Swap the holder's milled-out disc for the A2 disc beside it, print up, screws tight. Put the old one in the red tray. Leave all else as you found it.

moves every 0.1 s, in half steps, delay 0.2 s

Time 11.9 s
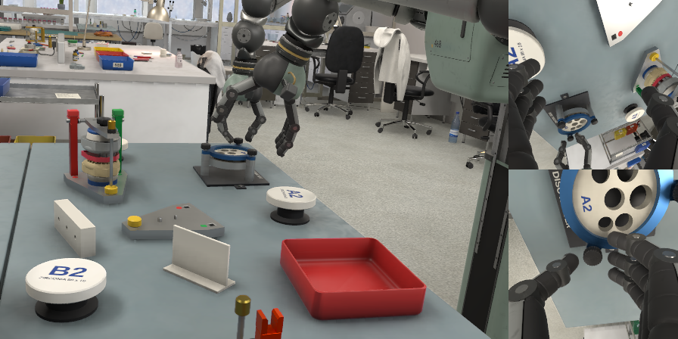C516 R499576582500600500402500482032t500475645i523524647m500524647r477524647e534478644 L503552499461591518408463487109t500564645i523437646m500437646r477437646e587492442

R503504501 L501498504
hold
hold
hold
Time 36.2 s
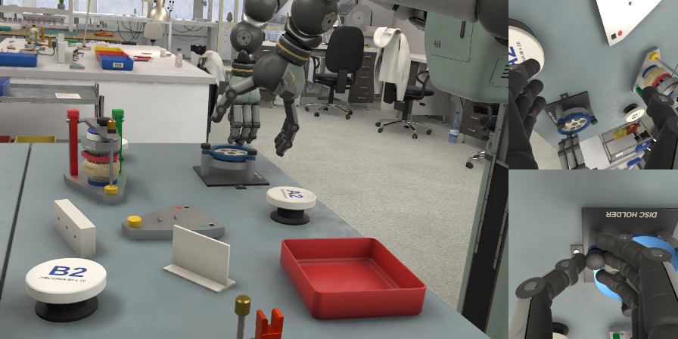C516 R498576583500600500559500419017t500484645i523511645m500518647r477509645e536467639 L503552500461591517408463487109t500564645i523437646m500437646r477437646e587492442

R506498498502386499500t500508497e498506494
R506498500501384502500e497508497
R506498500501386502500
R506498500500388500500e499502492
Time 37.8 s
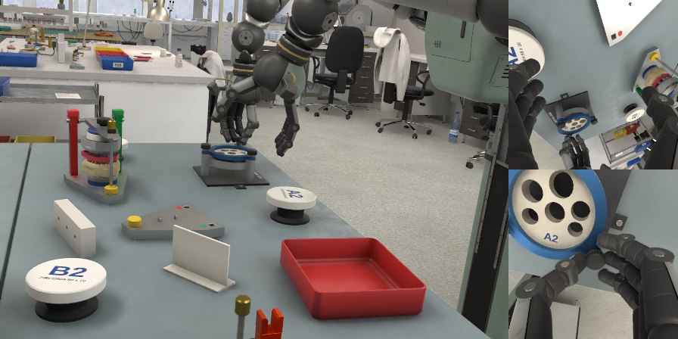C516 R499576582500600500415500553017t500485644i523513645m500519647r477511645e537464637 L503552500461591517408463487109t500564645i523437646m500437646r477437646e587492442

hold
hold
Rt500505499i500501500m500490497r500501500
hold
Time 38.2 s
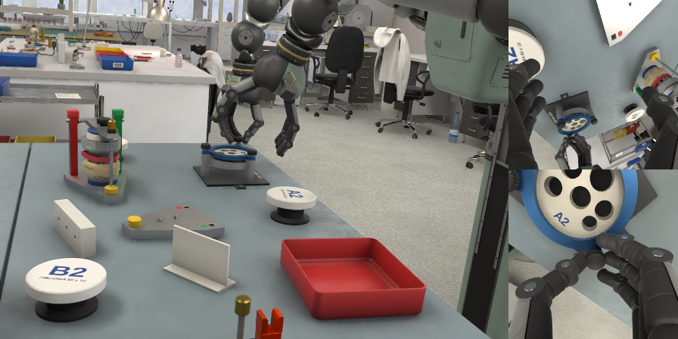C516 R499576582500600500406500535017t500485644i523513645m500519647r477511645e537463636 L503552499461591518408463487109t500564645i523437646m500437646r477437646e587492442

hold
R503496501m500491497
Rt500505498m500493497
Rt500504498i500501500r500501500
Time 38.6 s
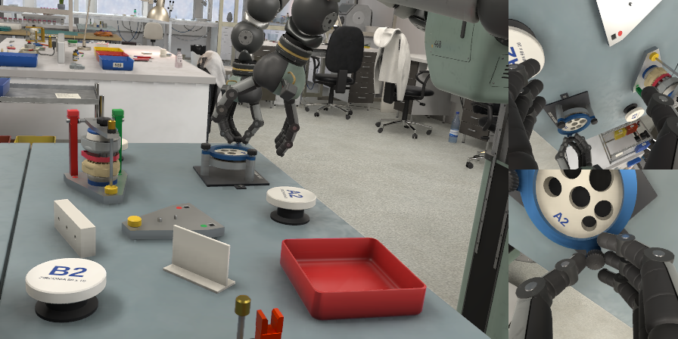C516 R499576582500600500407500536017t500484645i523513645m500519647r477512645e537462636 L503552499461591518408463487109t500564645i523437646m500437646r477437646e587492442

Rt500504499m500493498
Rm500491497
Rt500506498i500499500m500490497r500499500
Rt500507497
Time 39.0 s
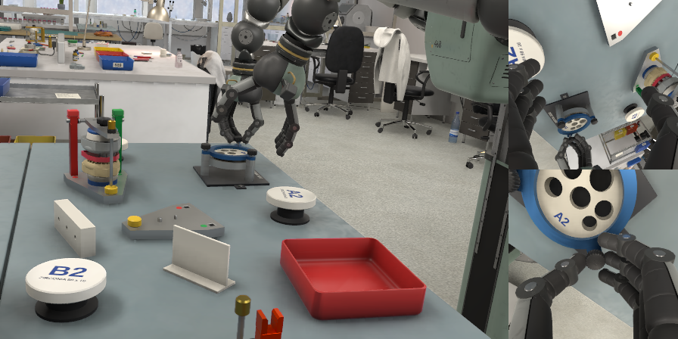C516 R499576582500600500407500536017t500484645i523514645m500519647r477512645e538462636 L503552500461591518408463487109t500564645i523437646m500437646r477437646e587492442

hold
Rt500506498
Rm500492497
Rt500505498
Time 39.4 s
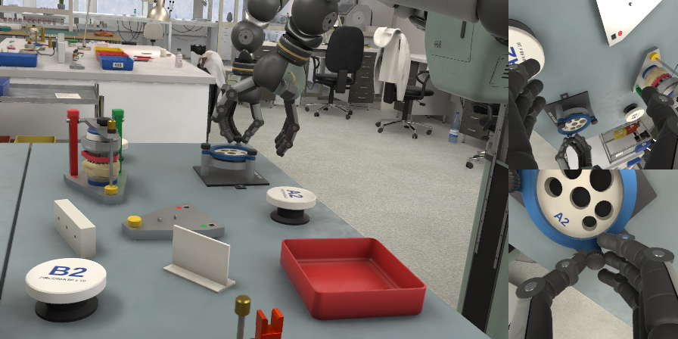C516 R499576582500600500407500536017t500485645i523513645m500519647r477511645e538462636 L503552499461591518408463487109t500564645i523437646m500437646r477437646e587492442

hold
Rt500503499m500493498
R501498504500502500500t500501500m500498500
R501500504500504500500t500499500m500501500
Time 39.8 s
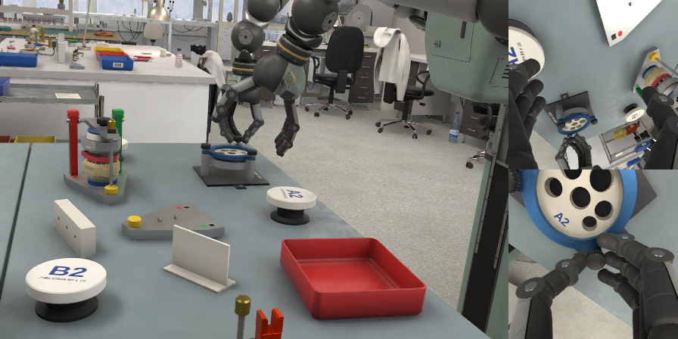C516 R499576582500600500407500536017t500484645i523513645m500519647r477511645e538462636 L503552499461591518408463487109t500564645i523437646m500437646r477437646e587492442

R503502501500512500500i500501500r500501500
R501502502501522502500t500499500i500502500m500501500r500502500
R501500504500546500500t500499500m500501500
R501498504500570500500t500497500i500504500m500503500r500504500
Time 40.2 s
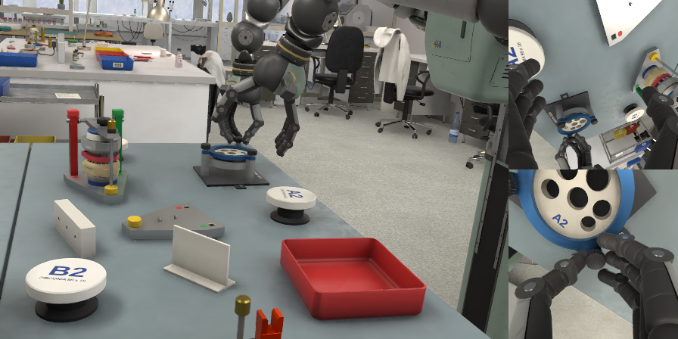C516 R499576582500600500410500544020t500483645i523514645m500520647r477512645e537463636 L503552499461591518408463487109t500564645i523437646m500437646r477437646e587492442

R501498504498592501500t500493500i500507501m500505500r500508501
R503500503498606501500m500504500r500508501
R503500503497614499500i500505501m500501499r500507501
R501500502499614498500m500499500
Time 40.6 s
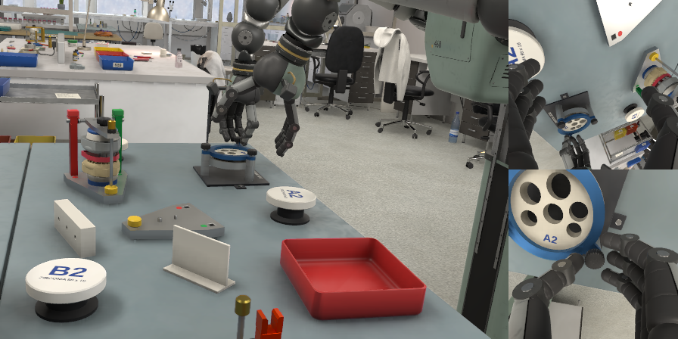C516 R499576582499600500455499589029t500478645i523519646m500524647r477518646e536468639 L503552499461591518408463487109t500564645i523437646m500437646r477437646e587492442

R501498502500614500500i500502500m500498499
R501498502500614500500
R503500503498612501500i500501500r500501500
R503500503498614501500e496524506
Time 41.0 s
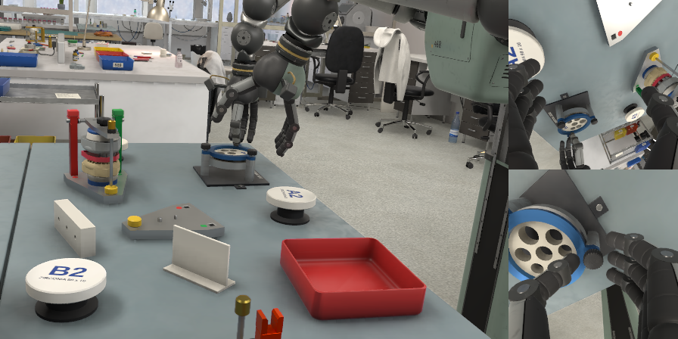C516 R499576582500600501538499592030t500476645i523522646m500523647r477522646e534475642 L503552499461591518408463487109t500564645i523437646m500437646r477437646e587492442

R501498502497612499500e498506494
R501498502499614498500e499504496
R503498501500614500500e500498494
R503498503498614501500
